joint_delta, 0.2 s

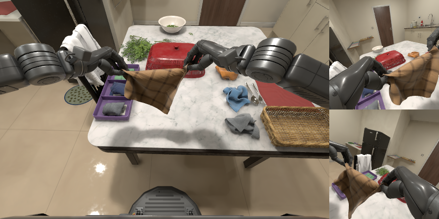R joints 74 55 -65 126 52 -48 64, 466 -76 347, 23 51 -83, 87 28 41, 0, tips 15 48 121, 18 57 126, 4 53 124, -13 50 122, -28 52 109. L joints 100 66 -99 125 54 -36 77, 473 140 321, 19 -51 -84, -95 13 -29, 0, tips 16 -46 121, 22 -58 126, 4 -53 124, -12 -51 121, -28 -53 109. Torso joints 319. Base. Head 0 52. Camera 78 0 641, 60 0 -80, 0 -100 0

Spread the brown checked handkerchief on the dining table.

R538459499518460389545500t504522488i501481492m500494497r500500500l500500500 L484508488483527549464500t502480490i499518493m500506497r500499500l500499500 B500500500 E499499
